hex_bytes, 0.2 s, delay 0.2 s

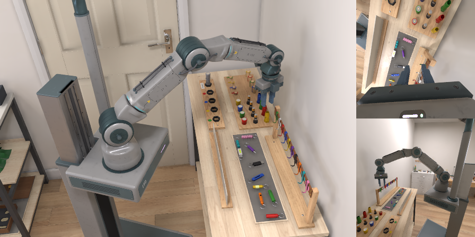R 305 981 1314, -1 100 0, 87 1 50, 31. Base. Camera 1218, -5 62 78, 100 7 0

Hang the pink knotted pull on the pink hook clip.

8C57F3A2B80E82D520B7E800800800
